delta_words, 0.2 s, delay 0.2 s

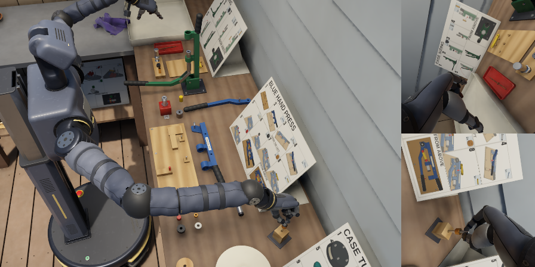R 282 1057 552, 32 87 -39, 77 0 64, 0, tips 15 38 124, 16 55 125, 6 44 68, -10 40 60, -21 40 54. L -242 978 1622, -2 89 45, -100 0 -5, 70, tips 15 12 123, 16 -102 125, 6 -43 75, -10 -40 66, -22 -39 59. Base. Camera 1172, 1 75 66, 100 -1 0

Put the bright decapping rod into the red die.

R up 41 away 1 tipaway 0 open 1t501506498i501494498m500500497r500501498l500500499 L down 1 tipaway 0 open 1t501501500i500497499m500500500r500500500l501500499 B500500500
